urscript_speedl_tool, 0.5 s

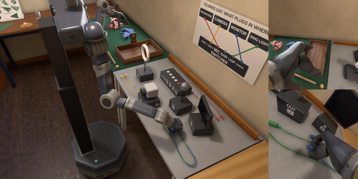R 230 991 728, -3 100 6, 95 0 33, 15, tips 15 31 124, 23 61 125, 6 60 126, -10 42 57, -22 42 51. L -95 650 1513, 36 91 -21, -51 0 -86, 96, tips 15 12 123, 21 -106 124, 4 -106 125, -13 -107 122, -28 -104 102. Base. Camera 1011, -1 67 75, 100 1 0

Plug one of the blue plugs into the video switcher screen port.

speedl(in_tool([0.000, -0.001, -0.006, 0.00, 0.00, 0.00]), a=5) # right
rq_move(196) # right
set_thumb([0.000, 0.000, 0.000]) # right
set_index([0.000, 0.000, 0.000]) # right
set_middle([0.000, -0.002, -0.002]) # right
set_ring([0.000, -0.002, 0.012]) # right
set_little([0.001, -0.003, 0.011]) # right
speedl(in_tool([0.000, 0.000, 0.000, 0.00, 0.00, 0.00]), a=5) # left
rq_move(0) # left
set_thumb([0.000, 0.000, 0.000]) # left
set_index([0.000, 0.000, 0.000]) # left
set_middle([0.000, 0.000, 0.000]) # left
set_ring([0.000, 0.000, 0.000]) # left
set_little([0.000, 0.000, 0.000]) # left
set_base([0.000, 0.000, 0.000])
